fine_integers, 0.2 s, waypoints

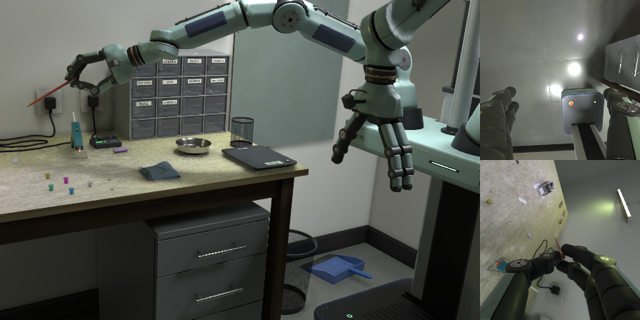R 938 -586 254, 76 -50 -42, 26 -36 90, 0, tips 0 -8 176, 15 11 178, -15 3 175. L 580 235 199, 0 0 -100, 0 -100 0, 152, tips 0 92 177, 15 -91 178, -15 -91 178. Camera 1405 999 532, -53 -80 -29, -84 54 6
93802,-58585,25426,18990,8424,7220,0,0,-762,17558,1517,1106,17791,-1517,312,17523,58014,23498,19913,31413,-12,19,15230,0,9204,17656,1517,-9062,17800,-1517,-9062,17800

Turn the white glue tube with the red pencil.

96563,-60944,25851,18791,7461,8482,0,0,656,16853,1517,-866,16894,-1517,-437,17171,58006,23485,19913,31416,-7,2,15230,0,9205,17655,1517,-9064,17799,-1517,-9063,17799
